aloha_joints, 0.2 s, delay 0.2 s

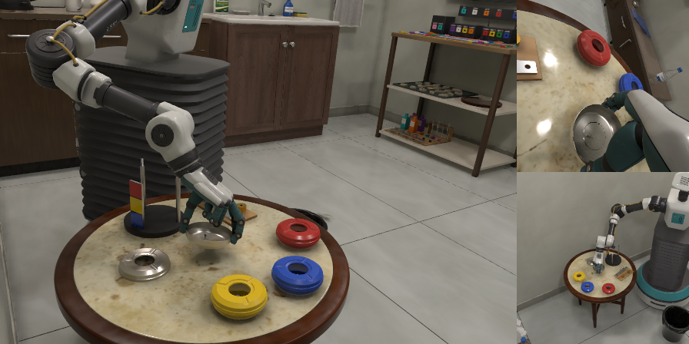R joints -7 64 101 55 -40 -6, 439 -507 560, -4 -17 -99, 96 28 -9, 90, tips 15 -6 124, 24 100 125, 6 100 125, -10 43 55, -22 42 51. Torso joints 138. Base. Camera 791 -1237 1030, -30 87 -38, 93 35 6
[-0.118, 1.123, 1.759, 0.965, -0.699, -0.108, 0.94, 0.015, -0.006, 0.124, 0.024, 0.100, 0.125, 0.006, 0.100, 0.125, -0.010, 0.043, 0.055, -0.022, 0.042, 0.051, 0.138, 0.000, 0.000, 0.000]

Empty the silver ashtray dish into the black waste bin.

[-0.138, 1.068, 1.678, 0.993, -0.550, 0.034, 0.79, 0.016, 0.018, 0.126, 0.023, 0.086, 0.127, 0.006, 0.089, 0.125, -0.010, 0.043, 0.056, -0.021, 0.041, 0.052, 0.138, 0.000, 0.000, 0.000]
